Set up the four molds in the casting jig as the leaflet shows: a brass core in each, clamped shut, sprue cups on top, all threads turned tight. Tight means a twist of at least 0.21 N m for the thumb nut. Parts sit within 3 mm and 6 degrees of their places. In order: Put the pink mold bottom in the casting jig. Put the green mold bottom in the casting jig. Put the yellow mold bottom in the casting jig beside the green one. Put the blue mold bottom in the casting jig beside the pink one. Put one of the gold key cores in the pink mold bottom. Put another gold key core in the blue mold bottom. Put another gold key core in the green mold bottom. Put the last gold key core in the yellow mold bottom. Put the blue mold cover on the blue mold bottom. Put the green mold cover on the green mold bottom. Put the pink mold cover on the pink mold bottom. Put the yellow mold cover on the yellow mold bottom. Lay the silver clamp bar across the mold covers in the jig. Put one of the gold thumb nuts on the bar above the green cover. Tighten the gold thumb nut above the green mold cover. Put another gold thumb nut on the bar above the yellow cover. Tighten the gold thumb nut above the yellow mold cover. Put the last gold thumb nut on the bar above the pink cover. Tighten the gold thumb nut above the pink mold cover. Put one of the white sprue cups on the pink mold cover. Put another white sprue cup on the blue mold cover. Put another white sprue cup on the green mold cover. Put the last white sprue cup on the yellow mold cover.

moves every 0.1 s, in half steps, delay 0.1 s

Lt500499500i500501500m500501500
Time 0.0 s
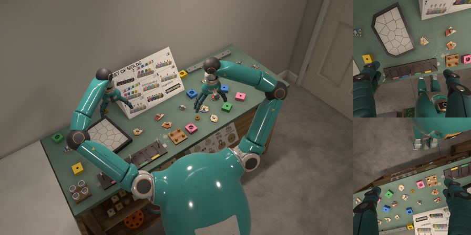C549 R523748484499600500405499468126t500425646i512574647m488574647e591718470 L407759490500600500595500532126t500575645i512426647m488426647e385725423

R509510504 L513508504500504500500t500491500i500509500m500509500
R525526511 L532520508500512500500t500488500i500512500m500512500
R547548523500506500500 L560536515500524500500t500489500i500511500m500511500
R567570532500514500500 L584552522500534500500t500492500i500511500m500511500
R577582538500520500500 L599562525500538500500t500493500i500511500m500511500e525502544
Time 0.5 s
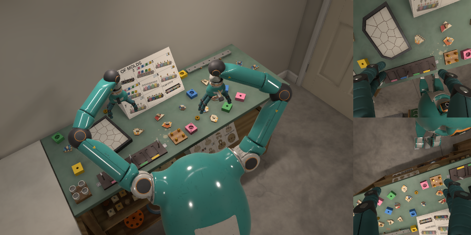C549 R532758489499600500404499473126t500425646i512574647m488574647e601725471 L419767493500600500599500516105t500562646i512440647m488440647e387726428

R581586539500522500500 L605566526500540500500t500494500i500511500m500511500e532500551
R581584537500522500500 L603564525500540500500t500494500i500511500m500511500e536506556
R581584537500522500500 L603564525500540498500t500494500i500510500m500510500e541510561
R581584539500524498500 L603564526500540498500t500493500i500504500m500504500e547514564
R583582539500524498500 L603566526502542500500t500492500i500504500m500504500e554518565
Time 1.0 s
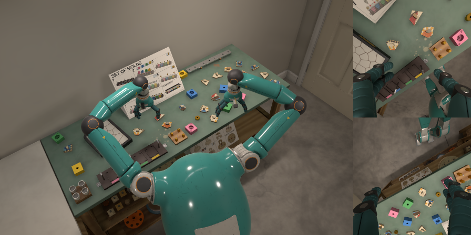C549 R555782499499600500400499494126t500425646i512574647m488574647e620747470 L448785500499600499597500477080t500552646i512455647m488455647e398728445

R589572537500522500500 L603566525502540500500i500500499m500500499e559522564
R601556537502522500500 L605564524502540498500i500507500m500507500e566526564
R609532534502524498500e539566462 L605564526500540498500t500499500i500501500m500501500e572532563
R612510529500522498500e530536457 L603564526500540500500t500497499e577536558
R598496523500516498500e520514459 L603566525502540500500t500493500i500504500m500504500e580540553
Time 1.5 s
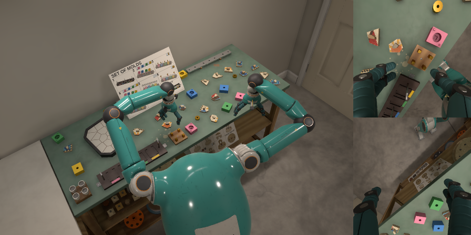C549 R583794509499600500401499516126t500425646i512574647m488574647e632767460 L477804507499600499581500441071t500546646i512458647m488458647e418736463

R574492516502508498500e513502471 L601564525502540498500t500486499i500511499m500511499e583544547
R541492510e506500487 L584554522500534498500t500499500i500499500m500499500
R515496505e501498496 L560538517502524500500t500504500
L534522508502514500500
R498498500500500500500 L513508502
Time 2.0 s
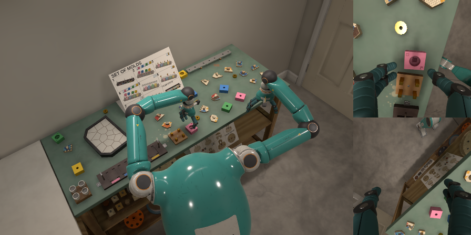C549 R594793511500600500402500519126t500425646i512574647m488574647e634767456 L498816511500600499562500421068t500543646i512458647m488458647e436746471

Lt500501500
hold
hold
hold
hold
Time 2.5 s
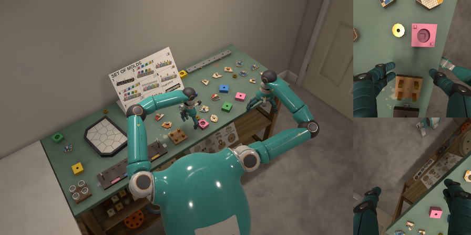C549 R594793511500600500402500520126t500425646i512574647m488574647e634767456 L498816512500600500561500421069t500544646i512457647m488457647e436746471

hold
L485500485
L472498471500498500500
L472498471500482500500
L477498476500462500500
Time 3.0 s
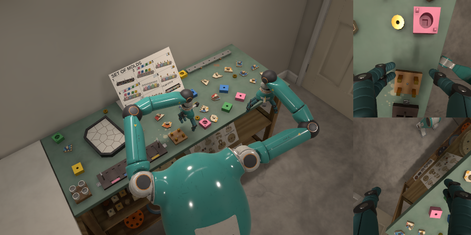C549 R594793511500600500402500519126t500425646i512574647m488574647e634767456 L493816507500600500566500425069t500544646i512457647m488457647e430743469

L482498483500444500500
L487500486500432500500
L489500486500426500500e496476489
L487500486500426500500e497472486
L487498488500426500500e497474486
